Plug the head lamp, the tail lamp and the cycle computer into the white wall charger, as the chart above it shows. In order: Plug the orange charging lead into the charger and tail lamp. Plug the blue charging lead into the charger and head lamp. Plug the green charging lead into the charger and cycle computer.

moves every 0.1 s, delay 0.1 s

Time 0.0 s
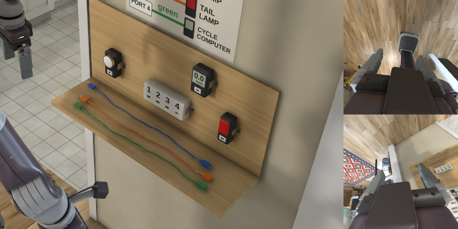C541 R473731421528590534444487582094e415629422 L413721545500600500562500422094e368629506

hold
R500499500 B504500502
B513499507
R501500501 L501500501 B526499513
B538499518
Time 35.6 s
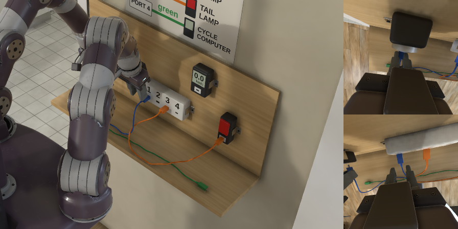C541 R490777594518594528578504437029e473680524 L459785625519596522577500436013e422678573

hold
R499499499
L499499498
hold
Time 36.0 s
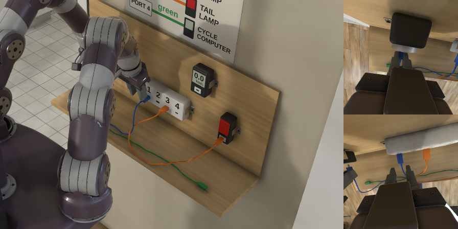C541 R490777594518594528578504437029e473680524 L459784625519596522577500436013e422678573

hold
R500499499
hold
L500499499
L501499500
L502500502
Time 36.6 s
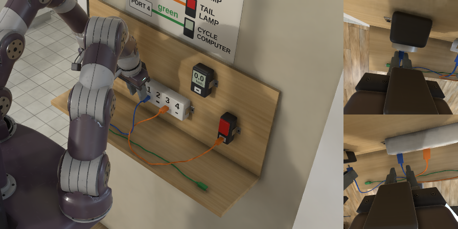C541 R490777594518594528578504437029e473681524 L459784625519596522577500436013e422678573

L503500502501499499500
L503499503
L503499503
R500499499 L504499504
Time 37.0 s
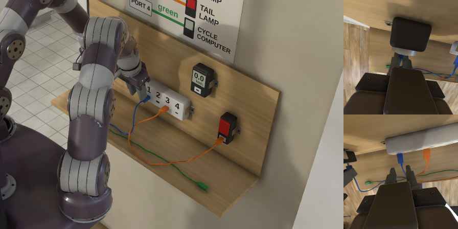C541 R489777594518594528578504437029e473681524 L460785626519595523578500437013e422679574

L505499505
L506499506
L507499507
L508500508
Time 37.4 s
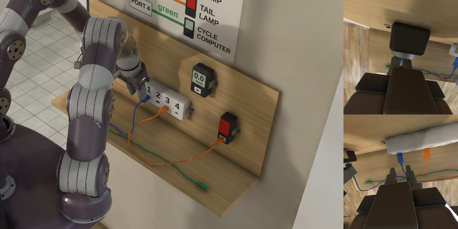C541 R489777594518594528578504437029e473681524 L460784627518596522578499437013e423680575

L507500508
L508499509
L510499510
L502501501500500500500
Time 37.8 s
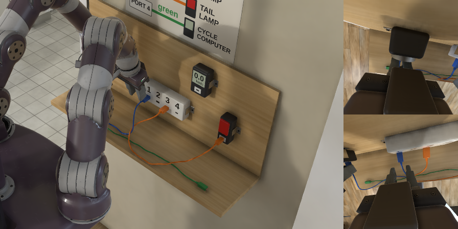C541 R489777593518594528578504437029e473681524 L461784628518596521578499437013e424681576

L502500501502500499500
hold
hold
hold
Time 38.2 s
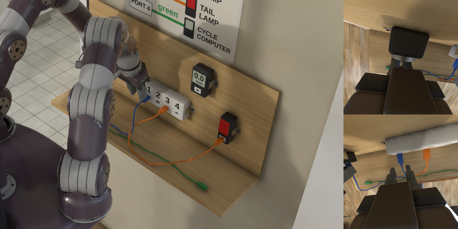C541 R489777594518594528578504437029e473681524 L461785628518596522578500437013e423680575

hold
L501499500501500499500
L499499498
L499499497
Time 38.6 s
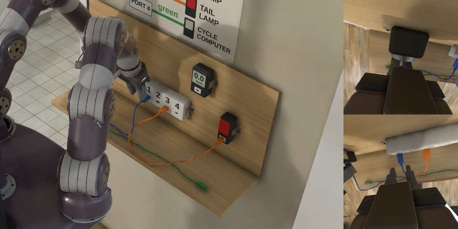C541 R489777594518594528578504437029e473681524 L461785628518596522577500437013e423680575

hold
hold
L499499497500500500512
hold
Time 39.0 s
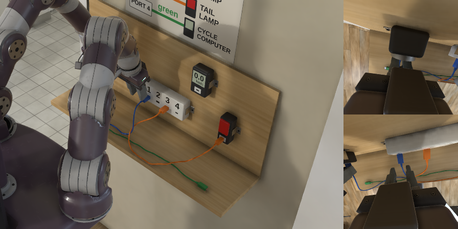C541 R490777594518594528578504437029e473680524 L461785628519595523578500437013e423679574

hold
hold
R503500494500503500500 L497493496500498500500
R508501486500508500500 L491483490500494500500
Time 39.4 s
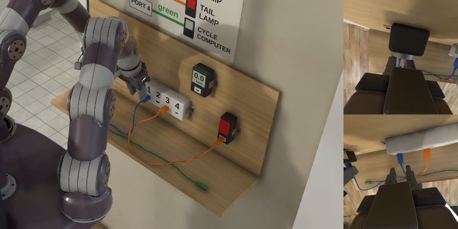C541 R490777594518594528577504437029e473680524 L460784627519596523578500437025e423679574

R512502477500512500500 L487482486500490500500
R516504471500516500500 L487488488500486500500
R519504469499518500500 L488496491500483500500
R519505468499519500500 L489501493500481500500
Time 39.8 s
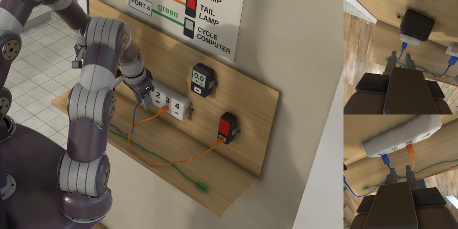C541 R496779584523594524563504422029e474678521 L455778622515595526588500452025e419674568

R519505468499519499500 L489502493500481500500
R519504468499518499500 L489503493501482500500
R518504468499518500500 L489503493501482500500
R518505468499519500500 L489505494500481500500
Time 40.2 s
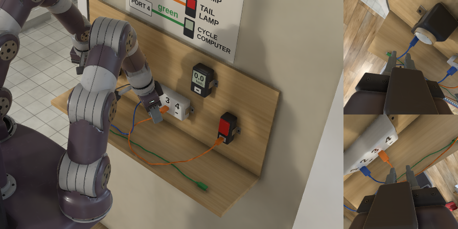C541 R505781571529594515538503408029e477677516 L450780619507595530598499479025e419673566

R519505469499518499500 L490506494500481501500
R519505469499518500500 L490505494501482501500
R519504469499518500500 L490505494501482500500
R518504468499518500500 L490506494501481500500
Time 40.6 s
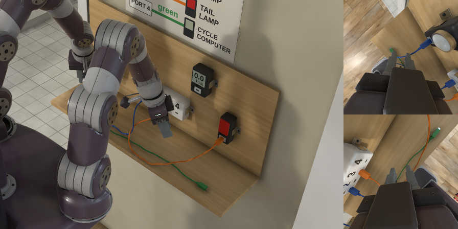C541 R515784558531595506511502401029e481676513 L446783617498595531600500507025e420674565

R518504469499518500500 L491507494501481500500
R519505469499518500500 L492507494500482500500
R519505469499518499497 L492508494500482500500
R519505469499518499500 L492509494501481501500
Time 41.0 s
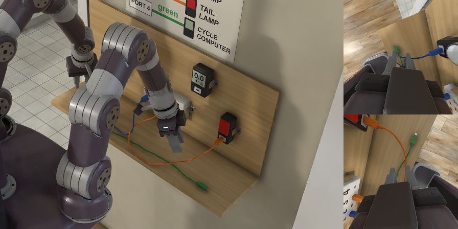C541 R524786544531595496483501401028e486676510 L442786615489595530594500535025e422676565

R519506471499518500500 L493510494501482501500
R519507472499518500500 L494510494500482500500
R520511476500518500500 L494511495500482500500
R520515481500518500500 L495512496501482501500
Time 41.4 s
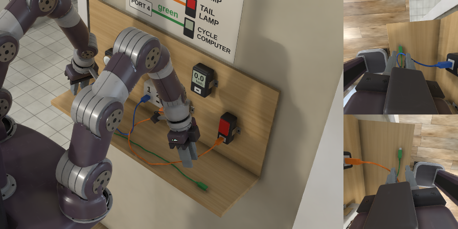C541 R533790532528595487456500410026e492678508 L440791612480595526580500561025e424680567

R517517488499516500500 L497513497501484501500
R512518495499512499500 L499515500500488500500
R506514499500508499500 L500512501500493500500
R501506500
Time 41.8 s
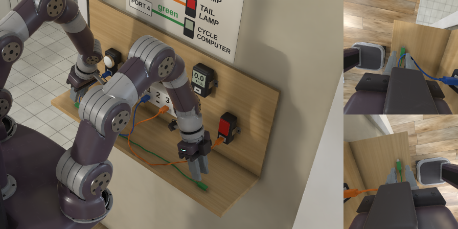C541 R540798528524595480437499422026e501685510 L439798612474594521565501576025e428685570

L499500499
hold
hold
hold
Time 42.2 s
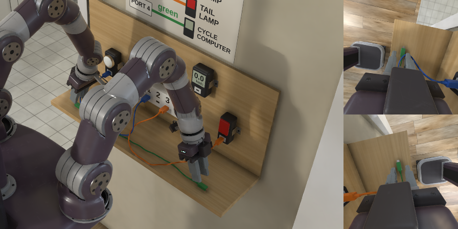C541 R540798528524595480436500423026e502686511 L439798612474594521564500577025e429686571

hold
R500499501 L499500501
hold
hold
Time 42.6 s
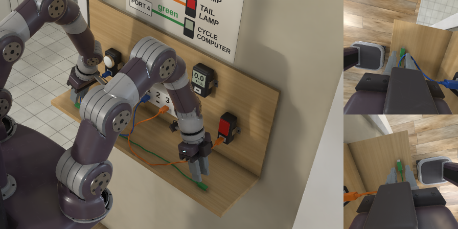C541 R540799529524595480436500423026e502686511 L439799612474594521564500577025e429686571

hold
R500508499 L502507500500501499500
R501517500 L503516500501502499500
R501520501 L503519501501502500500
R500519501 L504518501500502500500
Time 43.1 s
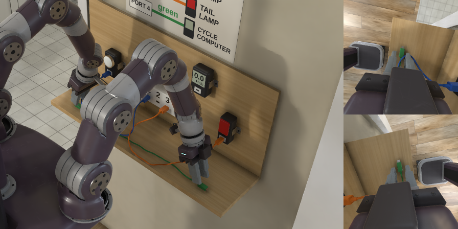C541 R541802529524595480436500423026e503689513 L440802613475594522565500576025e430689573

R500513502 L502513499
R499507501 L500508499
R499503500
R499502499
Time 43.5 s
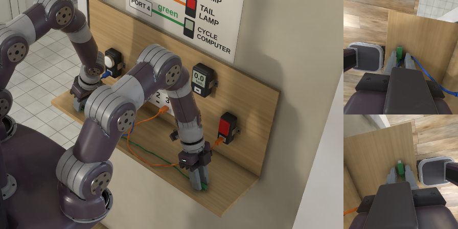C541 R541809530524595480436500423026e505694515 L441808613475594523566500575025e433694575

R499502499500500500500
hold
hold
R499501499
R499500499500500500474 L499500500500500500475
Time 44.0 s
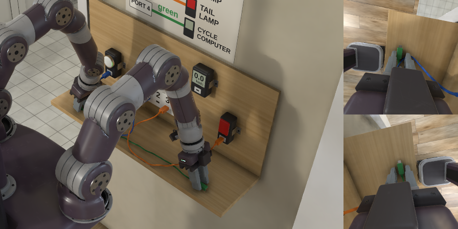C541 R541809530525595480436501423026e505694515 L441809613475594523566499575025e433694575

hold
hold
hold
hold
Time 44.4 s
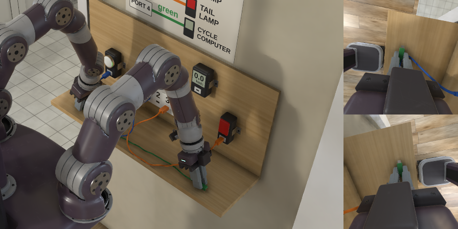C541 R541808530525595480436500423013e505694515 L441808613476594523567499575013e433694575

hold
R499486498500497500500 L497485496500503500500
R498471497500492500500 L497470492500507500500
R497464497500487500500 L500465485500512500500
R497465499500484500500 L504466478499516501500
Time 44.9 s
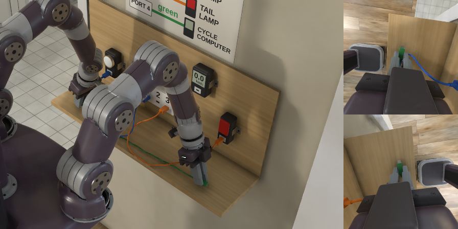C541 R541803530526595482441501419013e502689512 L441802612477594524570499571013e430688571

R498468504500482501500 L514473475499518501500
R498473508499481501500 L523482474499518500500
R498476511499481500500 L528488474499518500500
R497476512500482500500 L532491473499519500500
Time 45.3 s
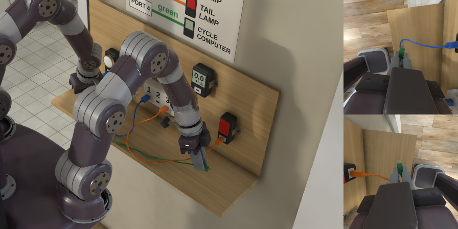C541 R539789531530595489465500406013e496679506 L447791602483594529586499550013e427679560

R496476512500482500500 L532492472500519500500
R496477512500481500500 L532493472500518499500
R497478512500481500500 L532493473499519499500
R497479513500482500500 L533494473499519500500
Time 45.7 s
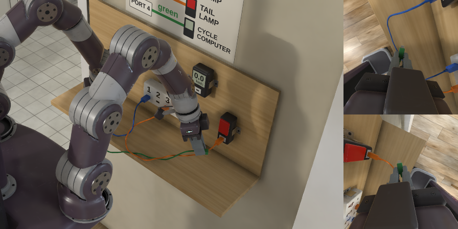C541 R538778537532595498494500400013e491673501 L462787590492594533597500524013e431677552

R496478513500482500500 L534494474499519500500
R496478513500481501500 L535494476499519499500
R496478512500481501500 L536494479500519499500
R496478513500481500500 L538494482500519499500
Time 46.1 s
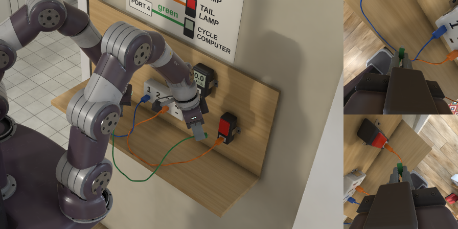C541 R536769542531595507522500403013e487668497 L477785580501594534600500495013e435677546

R497479513500481500500 L539494485499518500500
R497479513500481500500 L539495488499519500500
R497478514500481500500 L540496492500519499500
R497479513500482500500 L539498495500519499500
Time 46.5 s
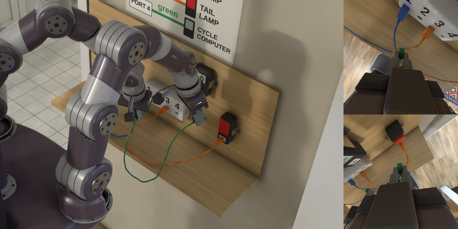C541 R535759548528595516550500413013e484666494 L494783574510594532595501467013e441680543

R498481513500482500500 L537501499500518499500
R500484513500483500500 L535503503500516498500
R502489511500487500500 L527505508500513499500
R503494508501491500500 L518506510500510499500
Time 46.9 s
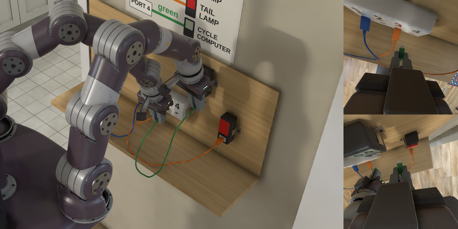C541 R534751554523595522572499430013e484665493 L511784574518594528583501444013e448686545

R502497505 L509503506
R500499501500499500500
hold
hold
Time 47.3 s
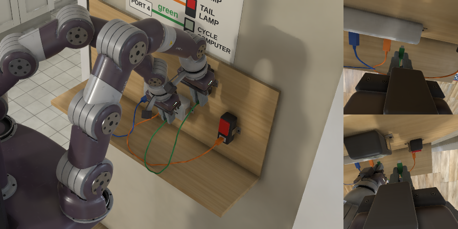C541 R536750557520595525577500436013e485665494 L516786577521594526578500437013e451689547

hold
hold
R498499500
hold
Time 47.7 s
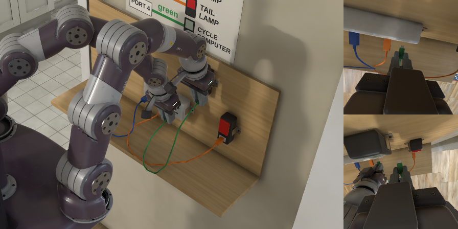C541 R536750556520595524577500436013e485665494 L516786577521594526578500437013e451689547

hold
hold
hold
hold
